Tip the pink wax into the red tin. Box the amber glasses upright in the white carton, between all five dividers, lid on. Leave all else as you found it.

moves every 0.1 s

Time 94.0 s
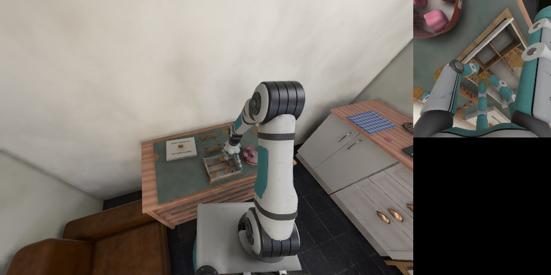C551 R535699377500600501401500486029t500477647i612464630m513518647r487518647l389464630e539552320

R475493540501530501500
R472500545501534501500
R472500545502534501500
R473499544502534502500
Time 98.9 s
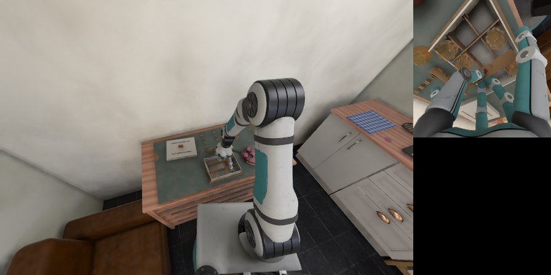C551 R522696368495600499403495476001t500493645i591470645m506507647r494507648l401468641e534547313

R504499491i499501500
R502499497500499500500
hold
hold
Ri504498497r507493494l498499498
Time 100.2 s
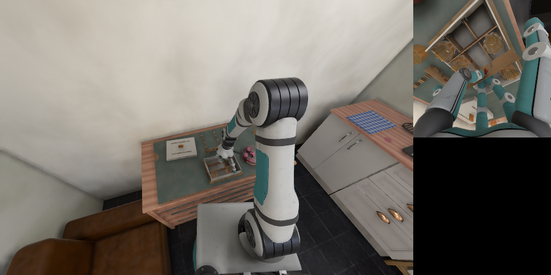C551 R523696365495600498405495469002t500494645i602467638m506508648r494508648l404469643e534547313

hold
R500506498501500507500
R499512497501500512500
R501513499501500509500
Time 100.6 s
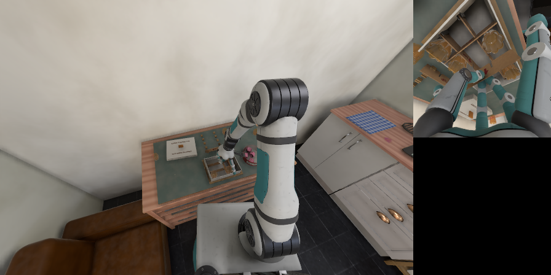C551 R523698364488599499406489469002t500494645i605466636m506508648r494508648l405470643e537548315

R501511499
R501509499
R502506499
R503504498
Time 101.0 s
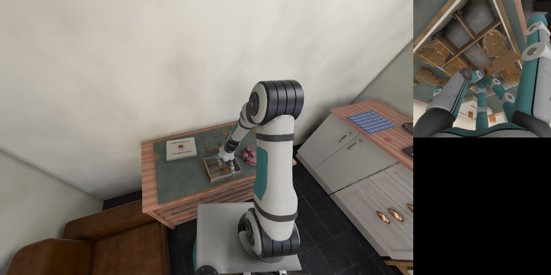C551 R523703364483599499406484469002t500494645i605466636m506508648r494508648l405470643e537551318

R503503498498500499500
R502503499496500499500
R501504501496500499500
R501508501497500500500
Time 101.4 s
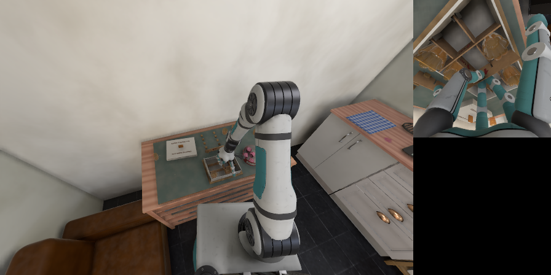C551 R523705364484599495406484470002t500494645i605466636m506508648r493508648l405470643e537553320

R501509500498500501500
R501508500
R501506500499500501500
R501504500
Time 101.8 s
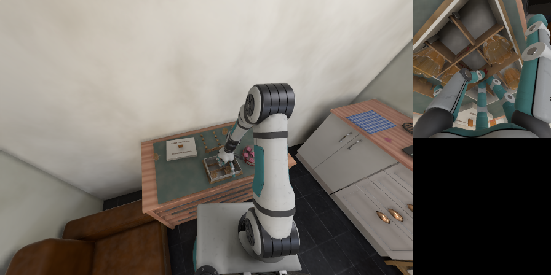C551 R523709364483598493406482470002t500494645i605466636m506508648r494508648l405470643e537556324

R502504499500501501500
R501505499500501502500
R501507499
R501507498500500501500
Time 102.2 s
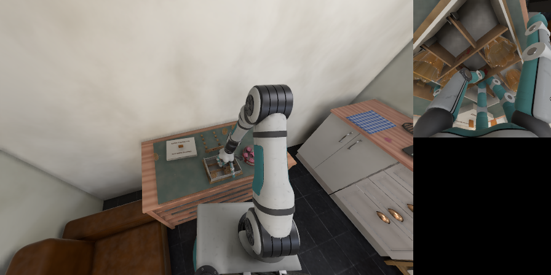C551 R523711365481598492406480471002t500495645i605466636m506508648r493508648l405470643e538558325

R501506498500500501500
R501504499
hold
Ri502500498m497495497l498498499
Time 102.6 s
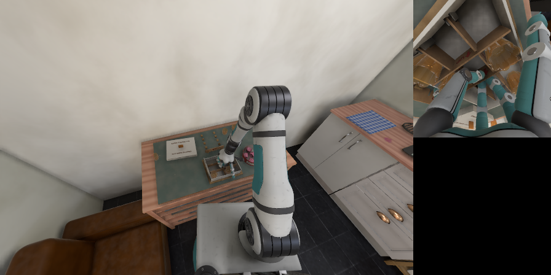C551 R523713365480598492407479471002t500495645i605466636m506508648r493508648l404470643e538559327

Rr503495497l498497498
Rt500504498i501500499m498496498r503496498l499498499
Rt500501499m499499499r501499499l500501500
R501501498t500499500i499500501m500501500r500501500l502503502
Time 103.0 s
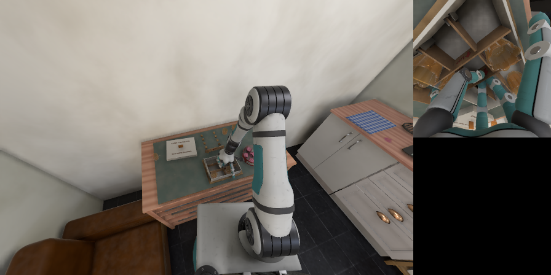C551 R523713365480598492407479471003t500494645i606466635m507509648r493509649l403468642e538559327

Rl502502502
R500500499t500499500i499500501m501500499r500500499
R500498499t500499500m501500499r499500499
R501496499t500496500i501500500m502502499r498502499l497499498
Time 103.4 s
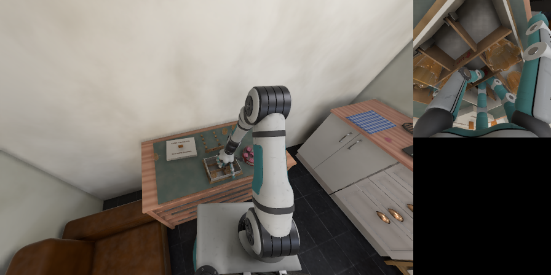C551 R523713364481598492407479471006t500493645i605466636m508510648r492510648l405470643e538559327

R501489498t500491501i503499498m503505499r496505499l497499498
R501482499t500487501i505498496m505507499r496507499l486495489
R504480500502500495500t500488501i504498496m505507499r495507499l489496492
R507483502504500489500t500493501i504499496r497505500l486495489
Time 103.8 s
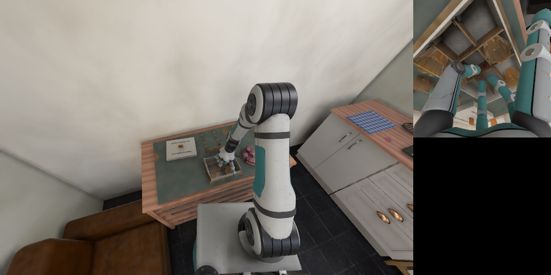C551 R524707364484598493406482471022t500481646i609464633m511515647r489515647l398467639e537554322

R507491503505500487500
R507499503505500488500i504499496
R505504502504500493500i502499498l496498496
R502508500
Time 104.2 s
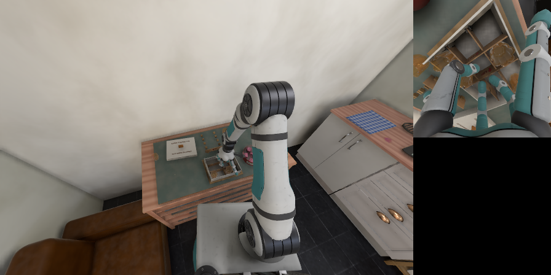C551 R527706366500600500405500470028t500478646i609465633m513518646r487518647l389464631e534552320

R502509499
R501508499i504499496
R501505498
R501503498m499500501
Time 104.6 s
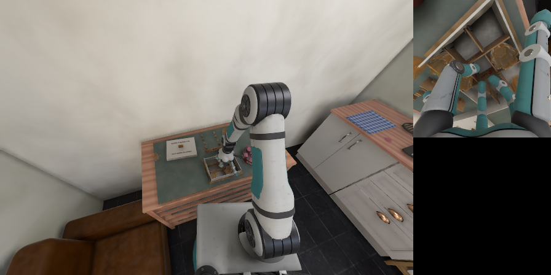C551 R527709366499600500405500470027t500478647i609465633m513517646r487517646l389464631e533554322

Ri502499498
hold
R502502499t500498500m501503501r499504501
R502497499t500494500i504499496m504507501r496508501
R502489500500501500500t500491500m507511501r494512501
